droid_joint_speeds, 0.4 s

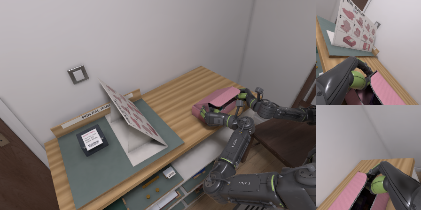R joints 23 28 -46 121 -35 -85 144, 534 -169 96, 91 29 -30, 31 -95 2, 0, tips 17 41 124, 28 60 128, 5 54 125, -10 42 56, -22 42 51. L joints 43 18 -70 110 -30 -90 154, 548 21 103, 84 -47 -28, -49 -87 -2, 2, tips 16 -41 123, 24 -58 126, 10 -59 129, -10 -43 56, -22 -41 51. Torso joints 384. Base. Camera 95 608 785, 63 -41 -66, -62 -77 -12

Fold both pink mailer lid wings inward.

[-0.03, -0.05, -0.02, 0.06, -0.07, -0.11, -0.03, 1.00, 0.000, 0.000, 0.000, 0.000, 0.000, 0.000, 0.000, 0.000, 0.000, 0.000, 0.000, 0.000, 0.000, 0.000, 0.000, -0.01, 0.06, 0.01, 0.09, 0.03, 0.02, -0.03, 1.00, 0.000, 0.000, 0.000, 0.000, 0.000, 0.000, 0.000, 0.000, 0.000, 0.000, 0.000, 0.000, 0.000, 0.000, 0.000, 0.000, 0.000, 0.000, 0.000]
